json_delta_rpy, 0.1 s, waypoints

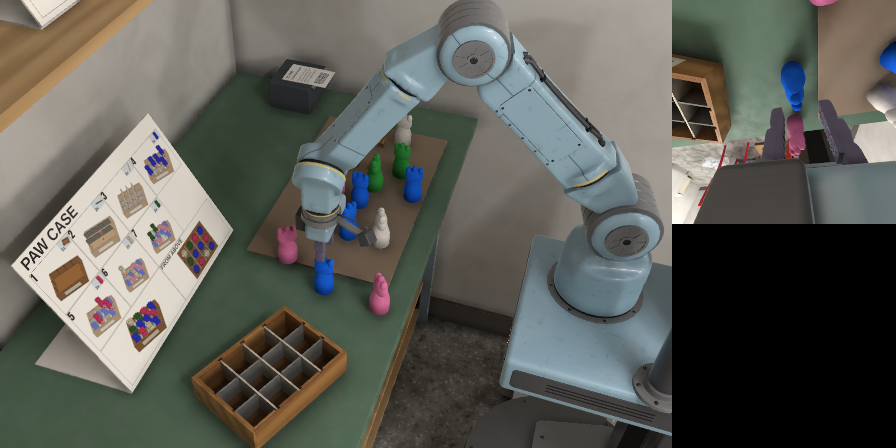R 540 116 913, 0 0 -100, 2 -100 0, 35. Base. Camera 202 998 1866, 24 -69 -68, -94 -34 1

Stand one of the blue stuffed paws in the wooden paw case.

{"arm": {"position": {"x": -0.1, "y": 0.0, "z": -1.9}, "rotation": {"roll": -0.3, "pitch": -0.1, "yaw": -0.8}}, "base": {"forward": 0.0, "left": 0.6, "turn_left": 0.0}}
